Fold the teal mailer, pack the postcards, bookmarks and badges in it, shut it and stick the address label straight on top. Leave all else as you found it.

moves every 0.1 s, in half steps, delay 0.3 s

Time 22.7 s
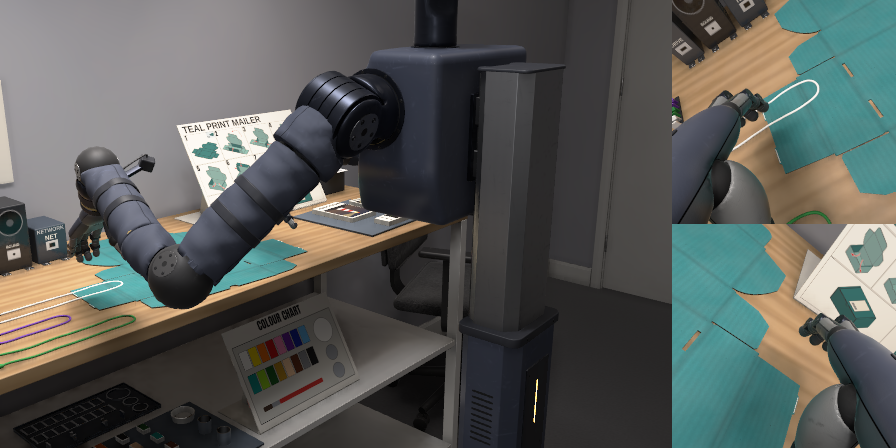C515 R462615677498600499433500574096t515463607i521630607m504630608r487631604l470624585e557573682 L395608585524597501568484429096t516536607i521370607m504370608r487369604l470377586e443585506

L502498534497504508500e484486518
L501498526497502508500e488488514
L500498518497502506500e491490511
L502498512499502504500e495494507
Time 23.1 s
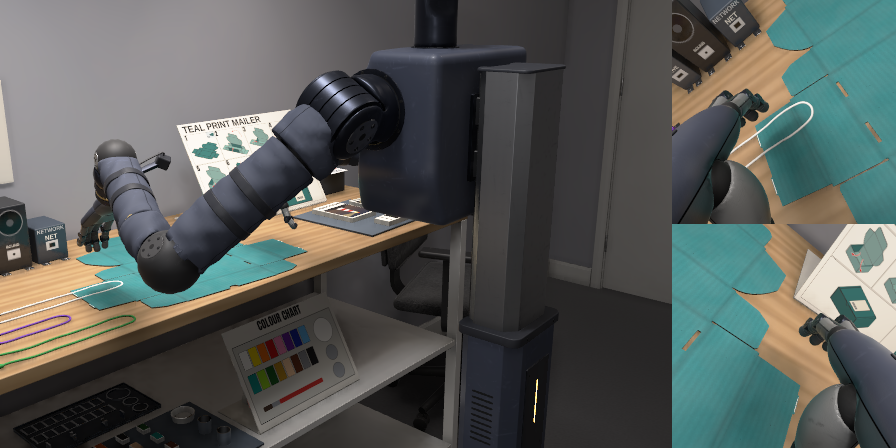C515 R462615677498600499433500574096t515463607i521630607m504630608r487631604l470624585e557573682 L396608596515599495567486427096t516536607i521370607m504370608r487369604l470377586e438582512

L501500508
hold
hold
hold
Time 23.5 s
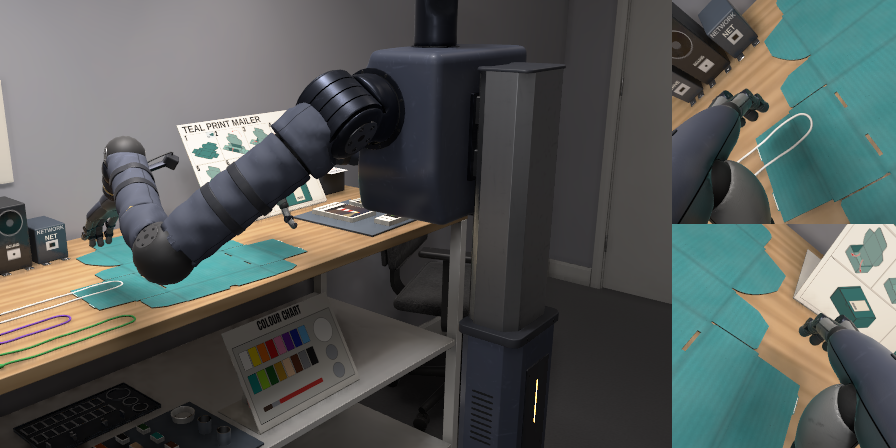C515 R462615677498600499433500574096t515463607i521630607m504630608r487631604l470624585e557573682 L396608600511599493566488426096t516536607i521370607m504370608r487369604l470377586e436580514

hold
L500498498
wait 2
R500504500500500498500t500501500i500499501m500499501r500499501l500499501 L502502498
R500522498505500493500t500503502i500498501r500496504l501498503 L509518489497500504500
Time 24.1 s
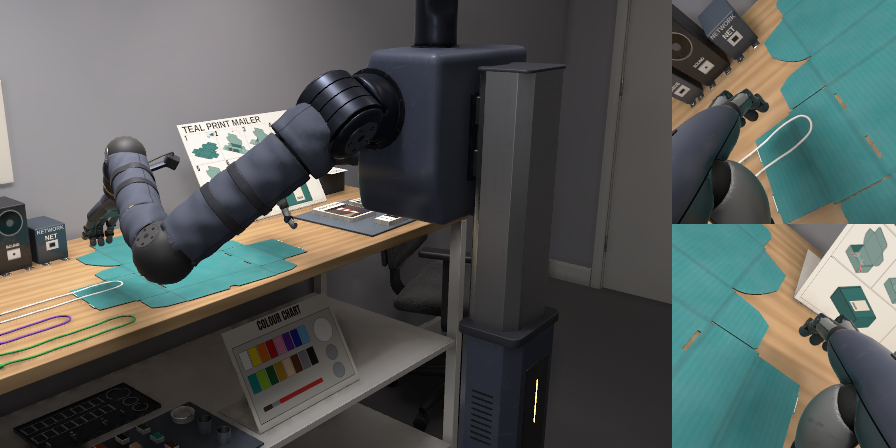C515 R462615677498600499433500574096t515463607i521630607m504630608r487631604l470624585e557573682 L396607600510599493566488426096t516536607i521370607m504370608r487369604l470377586e436580515

R497544494511500491500t500512508i500493504m500495502 L517536480493500507500
R499560494t500504504i500499501m500499501 L523548475493500507500
R500562498504500497500t500511507i500494504m500496502 L521550475493500507500
R500550500t500497499i500500501m500499502 L514560484
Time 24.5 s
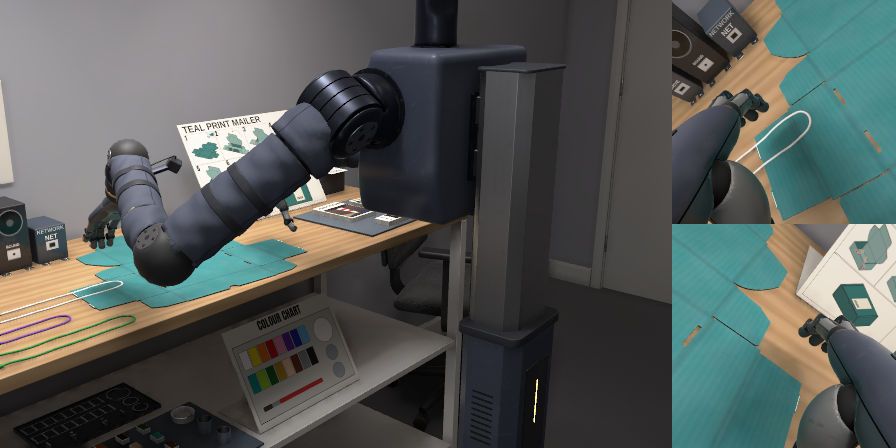C515 R462619677501600501433500574096t515465608i521628608m504629609r487628607l470622587e556573682 L397610599508599491566488426096t516536607i521370607m504370608r487369604l470377586e437580513

R500534500t500505502i500497502m500497501 L505568495498500502500
R502522500t500495497i500503499m500501500 L500560500
R500516500t500496498i500501500m500500501 L500542500
R500508500t500495497 L500524500
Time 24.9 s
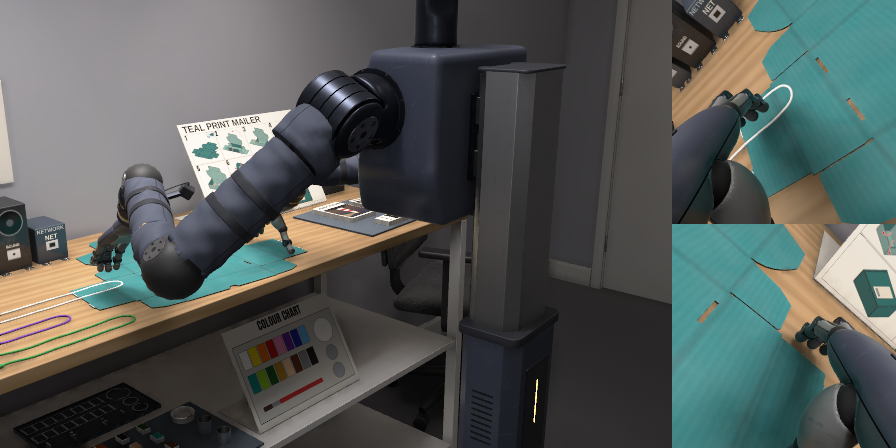C515 R461630676504600504433499574096t515472613i521624611m504626612r487627608l470622588e554578678 L400622594504599487567488427096t516536607i521370607m504370608r487369604l470377586e441583508

Rt500497498 L502514500
L500506502
L500502502
hold
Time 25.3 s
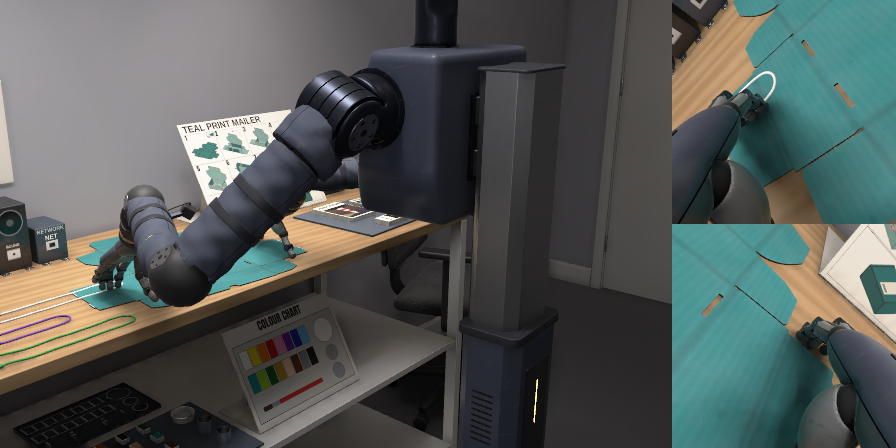C515 R461633676503600504433499574096t515468611i521625611m504627612r487627608l470622588e555579678 L400630594504599487567488427096t516536607i521370607m504370608r487369604l470377586e443586508

hold
Rt500505504i500494504m500494504r500494504l501496504 L500498500
R500500500
Rt500505504i500499501r500495504 L500496500
Ri500502499m500494504l500498502
Rt500501500i500498501m500497501r500496503l500496504
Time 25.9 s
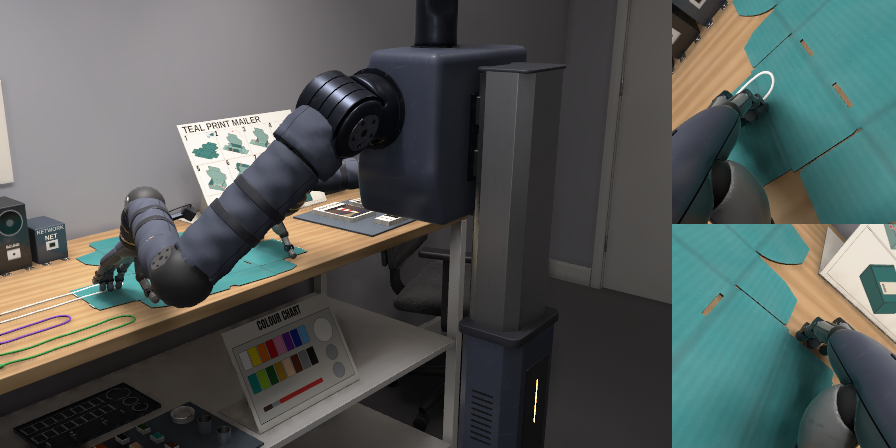C515 R461633676503600504433499574096t515467610i521624612m504627612r487625609l471621588e555579678 L400630594504599487567488427096t516536607i521370607m504370608r487369604l470377586e443586508

R502504500t500504502i500495503m500496501r500499501l500499501
R506504501t500506503i500494503m500495501
R514504500498498498500t500504502i500496502r500499501l500498502
R526504501498496498500t500503502
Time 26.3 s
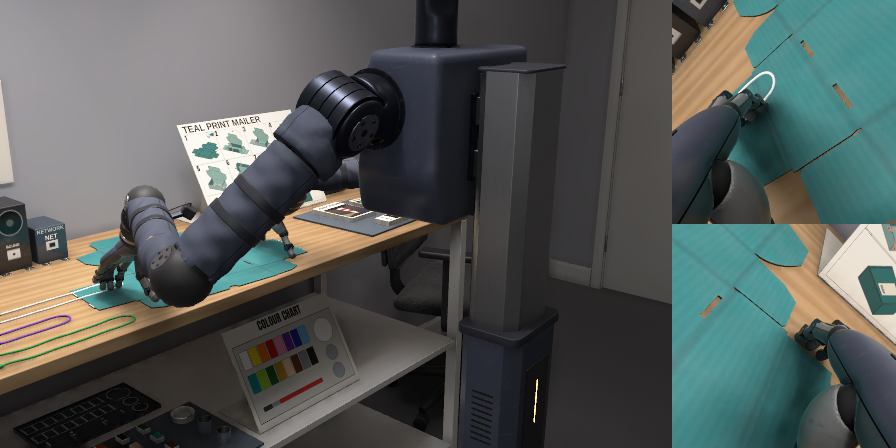C515 R461632676503600505433499574096t515470613i521623613m504625615r488620614l471616593e555579678 L400630594504599487567488427096t516536607i521370607m504370608r487369604l470377586e443586508

R538506501i500495503e534494514
R548506498500496498500t499503502i500493504m500497503r500498501l501498502e545492516
R552506495500494498500t498503502
R536506495
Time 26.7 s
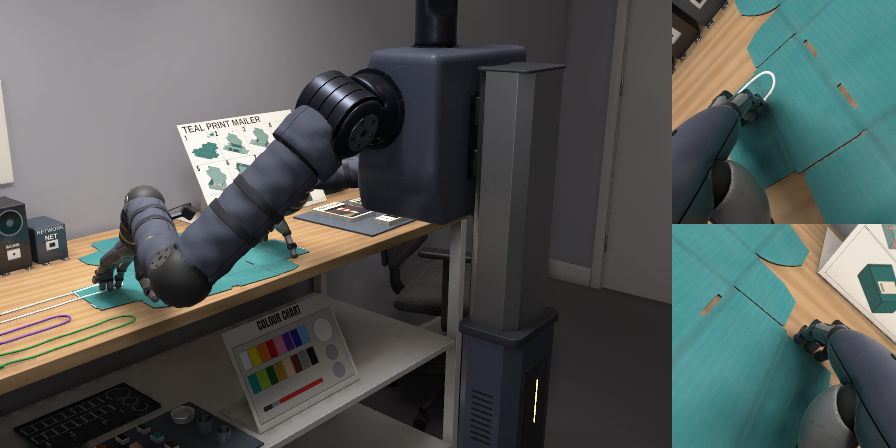C515 R463632676503600504432499574096t515472614i521622614m504622615r488619614l471615594e557579679 L400630594504599487567488427096t516536607i521370607m504370608r487369604l470377586e443586508

R518508498t497504502i500493504m501496502r500498501l500498501
hold
Ri500493504m500495502l500498501
Rt498504502
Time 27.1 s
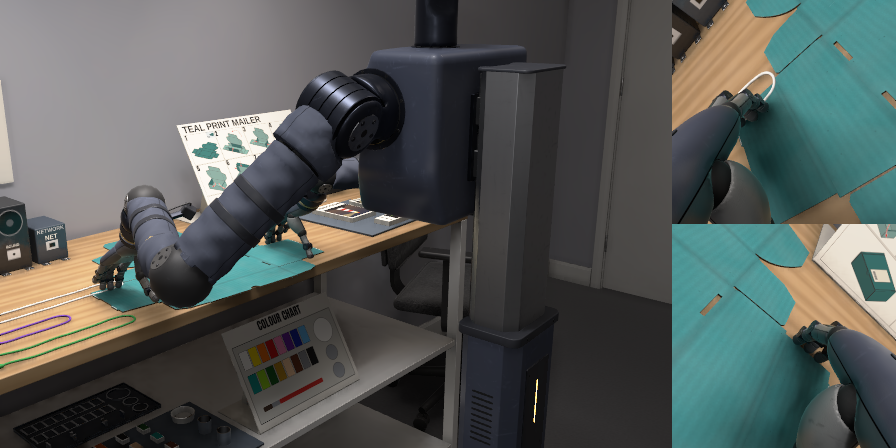C515 R472632675503600505430498571096t516473615i521621615m504622616r488618615l472612597e565578681 L400630594504599487567488427096t516536607i521370607m504370608r487369604l470377586e443586508

Rt498504501r500498501
Rt500504502m500495502r500499500 L500502502
Rt500503501i500495503 L499502504
Rt499501500i500495502
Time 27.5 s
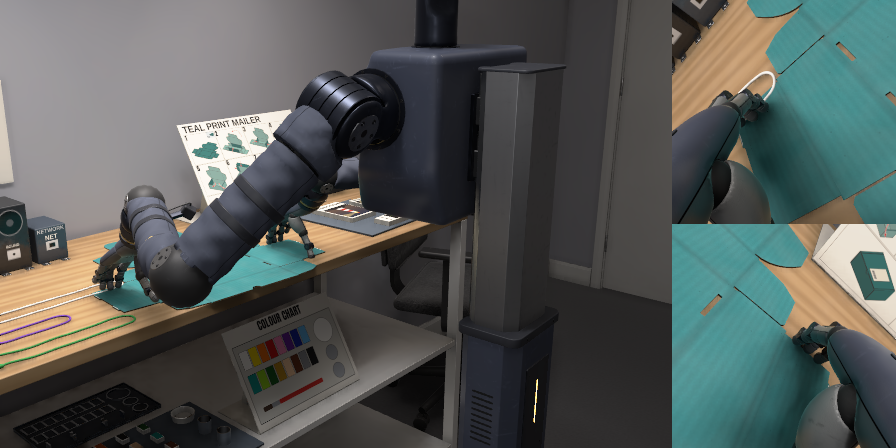C515 R473631675503600505430498571096t515474615i521620616m504622617r488617616l472610598e566578681 L400630594504599487567488427096t516536607i521370607m504370608r487369604l470377586e443586508

Rt499500500i500496502m500496502r500501500
hold
Rt499500500
R512510502498498498500t499500499
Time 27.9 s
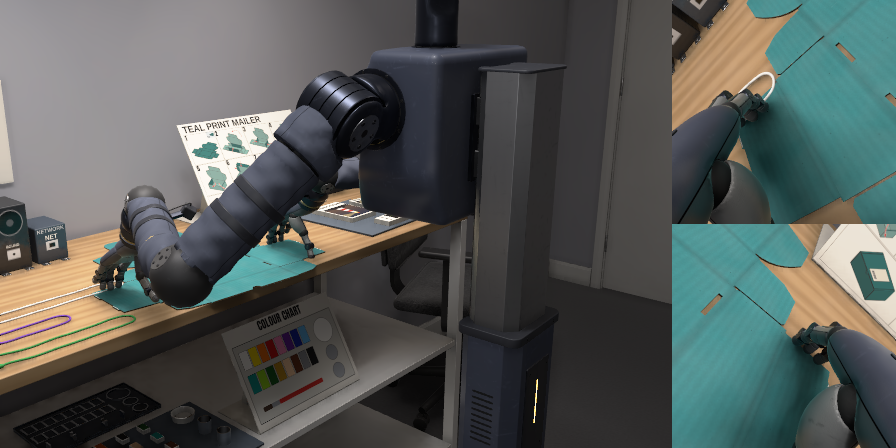C515 R473631675503600505430498571096t516475616i521620616m504621617r488616616l472610598e566578681 L400630595504599487567488427096t516536607i521370607m504370608r487369604l470377586e443586508

R531510502498494498500r500499500
R551510501497494496500m500496501
R566510497497494496500t498499500
R572510495498494498500r500501500
R573510490498494498500
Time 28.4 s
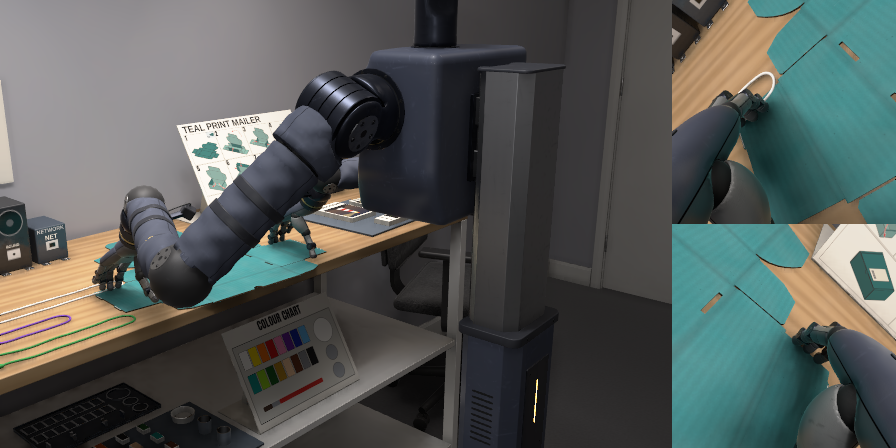C515 R474631675502600505429498570096t517475615i521620616m504622617r488617616l472610598e569577682 L400630595504599487567488427096t516536607i521370607m504370608r487369604l470377586e443586508

R569508489497496496500
R563508490497496496500r500499500l500500501e551478505
R547508492e537480505
R526508495
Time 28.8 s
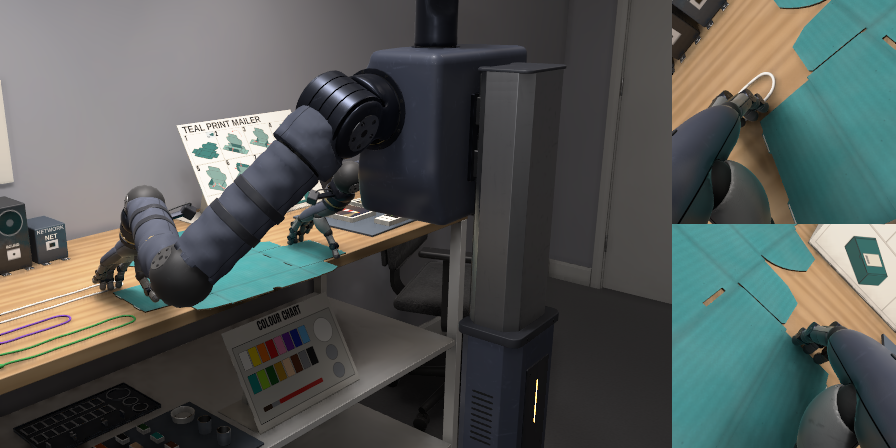C515 R488631674501600505425498567096t516474615i521620616m504621617r488617616l472610598e582574683 L400630595504599487567488427096t516536607i521370607m504370608r487369604l470377586e443586508

Rr500501500
hold
hold
Rr500499500 L530500516500504500500
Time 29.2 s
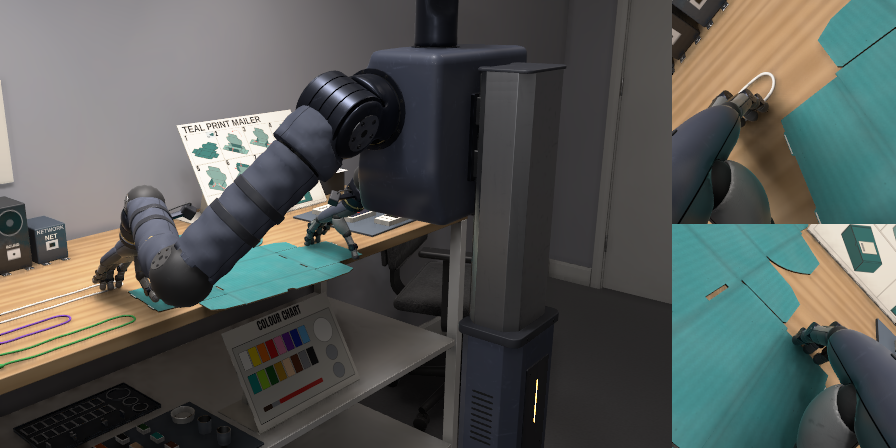C515 R497631672501600505424497565096t516474615i521620616m504621617r488616616l472610599e590571684 L400630595504599487567488427096t516536607i521370607m504370608r487369604l470377586e443586508

L557500535500508500500
L564504542
Rr500501500 L553506535
L537506519
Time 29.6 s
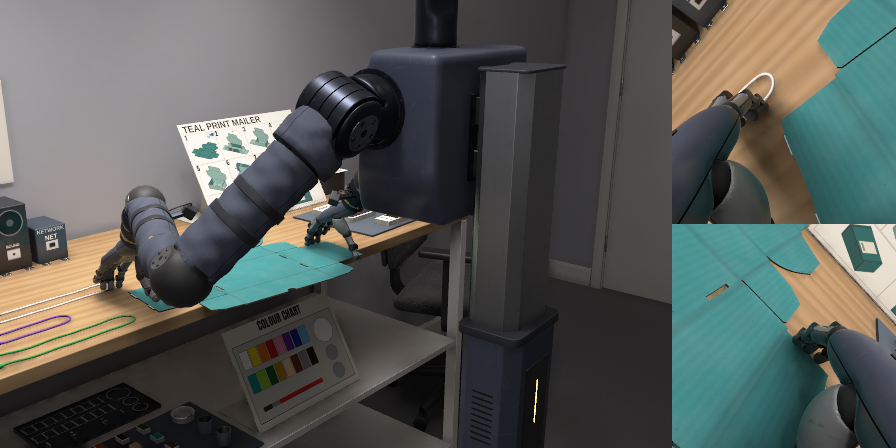C515 R497631672501600505424498565096t516474615i521620616m504621617r488617616l472610599e590571684 L402630596504599487566488426096t516536607i521370607m504370608r487369604l470377586e444587509

R504508499 L526504501
Rr500499500 L524502485500498500500
R506508499 L529502476500494500500
R506508497 L535502473500490500500
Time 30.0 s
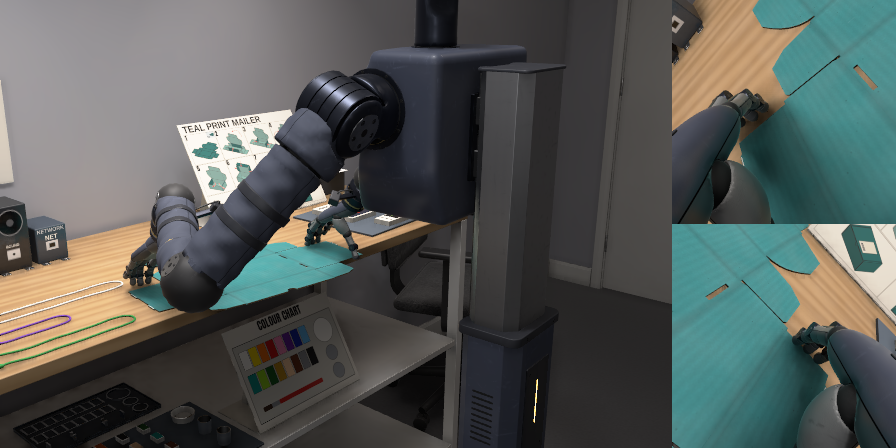C515 R497632672501600505424497565096t516474615i521620616m504621617r488617616l472610599e590571684 L413631603504599487564488424096t516536607i521370607m504370608r487369604l470377586e446591513

R506508497r500501500 L539502471498488500500i500501501
R506508497 L539502473498488498500
R506508497 L535502475500488498500
R506508497r500499500 L526502482500492498500
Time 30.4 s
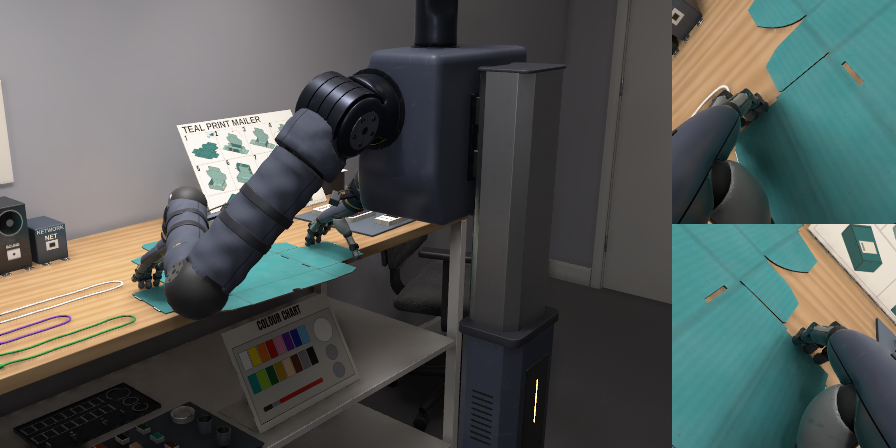C515 R498631672501600505424497565096t515474615i521620616m504621617r488616616l472610599e590571684 L419631598504599488567489427096t516536607i521369606m504369608r487369604l470377586e449592508

L517502488498496498500
Ri500499500m500498501r500503498l500507494 L507502495i500502501m500502501
hold
hold
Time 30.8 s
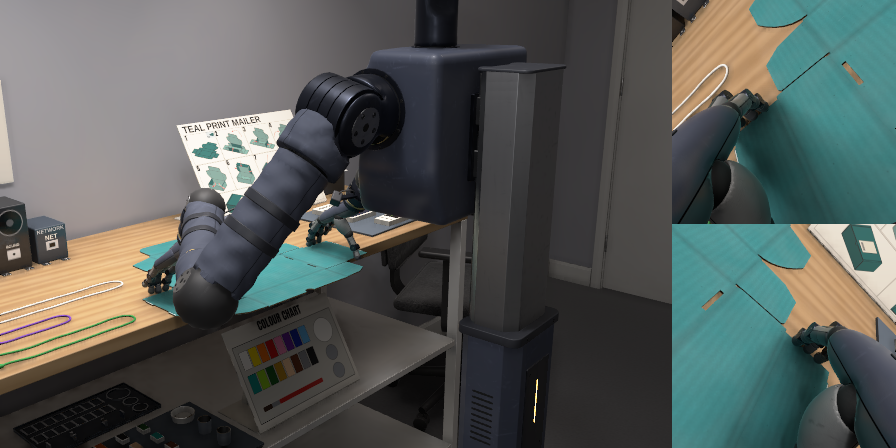C515 R498631672501600505424497565096t515474615i521620616m504621617r488617616l472610599e591571684 L427631593505599489573489433096t516536607i521369607m504369608r487369604l470377586e453593503

R507510495t500499499i500499500m500499500r500502498l499502498 L502500500t500494506i500509508m500509508r500508507l502508509
R511508492t500495497i500503497m500503497r500505496l499504496 L504496497t500488510i500512511m500513511r500512510l502512511
R509492495t500491493i500507494m500506494r500508493l498508492 L504482497i500513510r500512510l501512510e490492499
R502470500t500491492i500507493m500506493r500509493l498508491 L506468501t500491506i500516510m500514509r500512508l500510507e485492506
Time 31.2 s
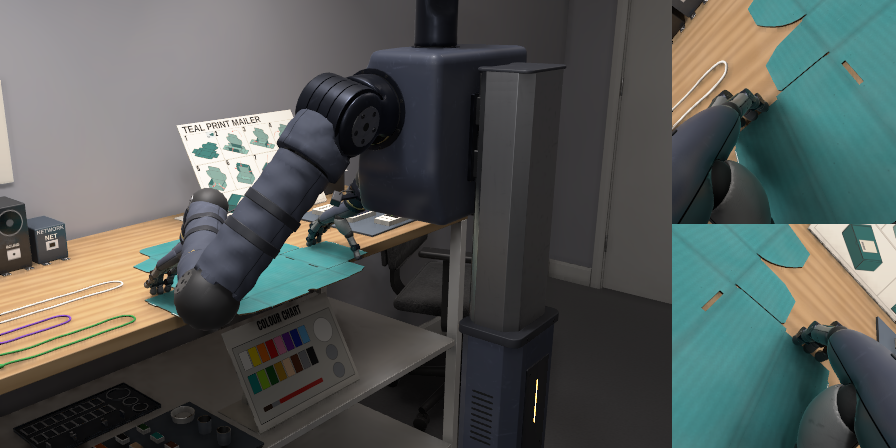C515 R498632671501600505424498565096t515474615i521620615m504622616r488620614l472616593e591571684 L428631592505599488573488433096t516536607i521370606m504369608r487369604l470377586e453593502

R490440513498494500500m500505495r500507494 L520450517t500495503i500515509m500514508r500512508e486500528
R483428524499484504500 L539438535t500496502i500509506m500511507r500506503e488508550
R481444537497468510500 L557444547502500500500t500496502i500506503m500505503r500505503e494516565
R484472545496456515500 L565458552t500494503m500503501r500503502e503520570
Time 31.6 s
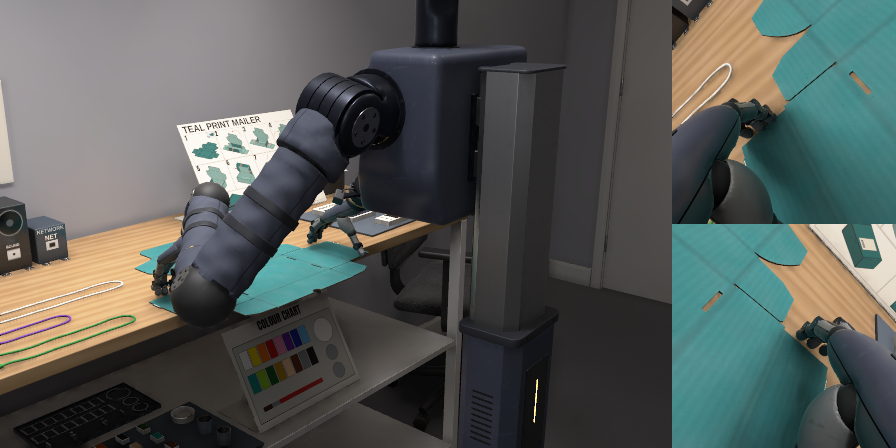C515 R500629671502600505424499565096t515465609i521627609m504628610r487627607l470623586e592570684 L429627592505599488573488433096t515524617i521384618m504382619r487383616l472394601e451592503

R486488548496448519500 L570472553502500500500r500503502e511524571
R486490548497448521500 L572482555504500501500t500493502i500506502m500505501e517522570
R488490544498452518500 L565490552504500501500t500501500i500501500m500501500
R487490538498458516500 L556492545504500499500t500496502i500501500
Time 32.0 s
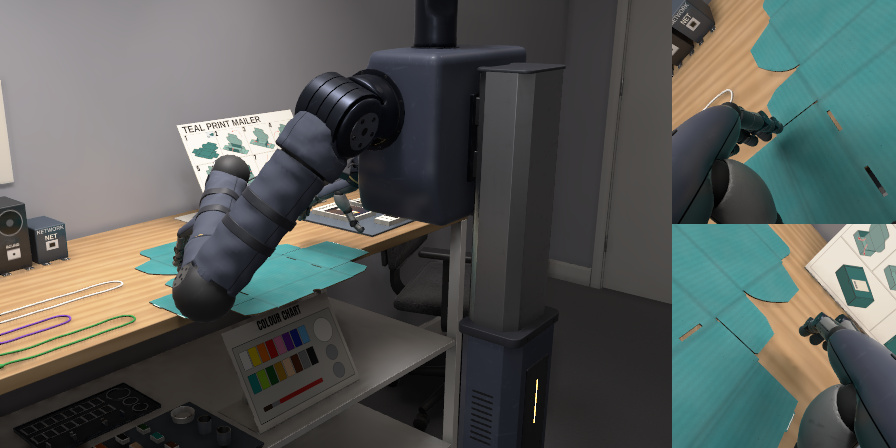C515 R496618677496600503412495548096t515464606i521630607m504630608r487631604l469625583e597560688 L439616601505599489573488433096t515518620i521394624m504393625r487391621l473399604e451595515

R489492536498464514500 L552492542504502499500t500499501i500497499m500498500
R490494534498468512500 L547492536504502499500
R492494533498470512500 L545494534
R490494530498470512500 L543496533502500500500
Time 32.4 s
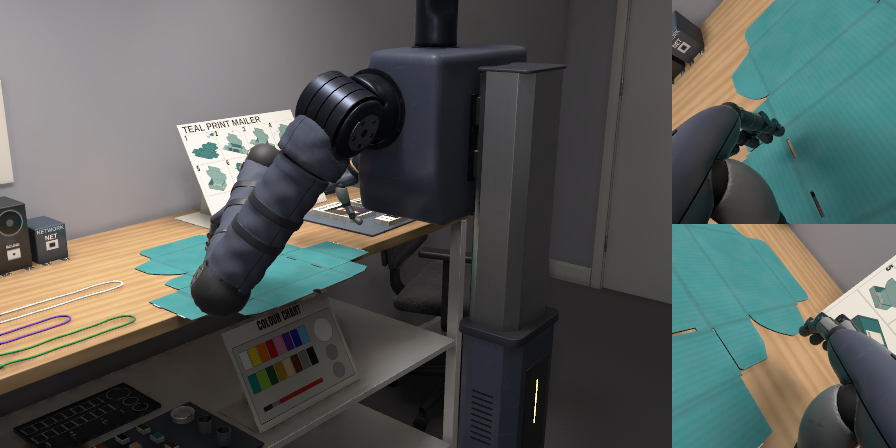C515 R493616685484599498403485518096t515464606i521630607m504630608r487631604l469625583e602552689 L452613611505600491574491433096t515514622i521397625m504395625r487393622l473399604e455599529

R486492534498464512500e483540494 L540508531
R485492538498456514500e471558492 L534526526502500500500
R485490542496450519500 L525540519502500500500
R482488547497448521500 L511540509
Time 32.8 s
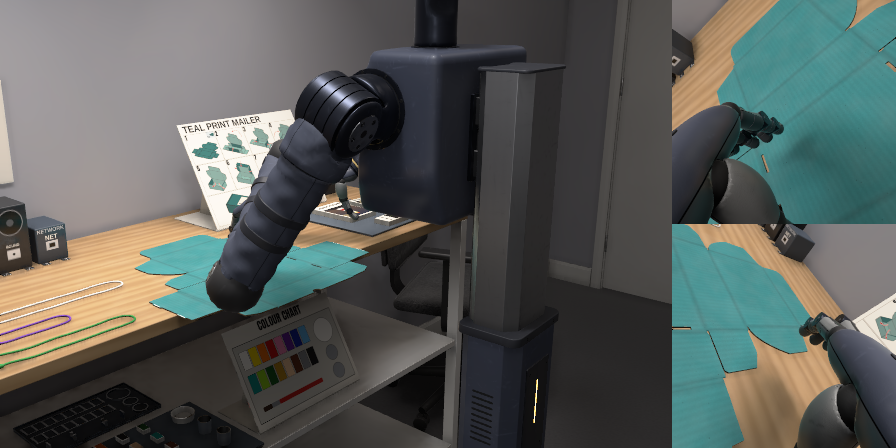C515 R490615693476597492403475493096t515464606i521630607m504630608r487631604l469625583e600550690 L463612619505600493573492432096t516512623i521394624m504394625r487393622l473399604e459601538

R482488547499448520500 L502532500
R482490545498452518500 L498524498
R485492538498458514500 L498516500
R493496521499476506500 L500508500
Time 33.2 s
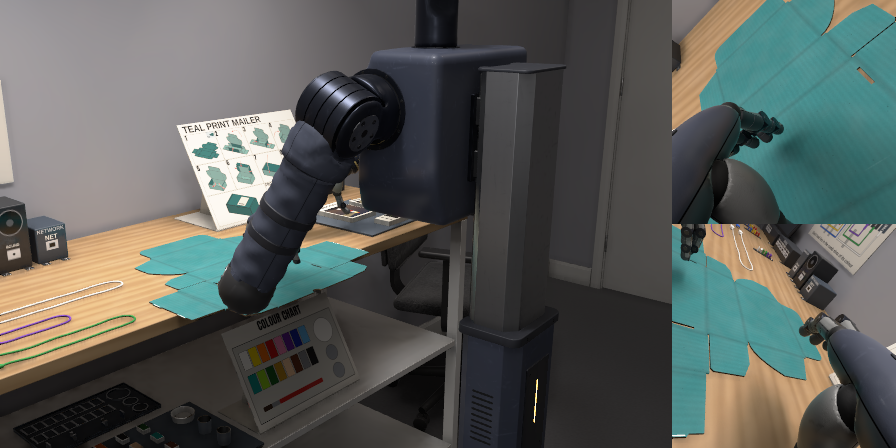C515 R487612702469593480415463462096t515464606i521630607m504630608r487631604l469625583e590561689 L468618624505600494573493432096t515512623i521395624m504394625r487393622l473399604e463603540

R499500506502492500500
hold
hold
R500500500
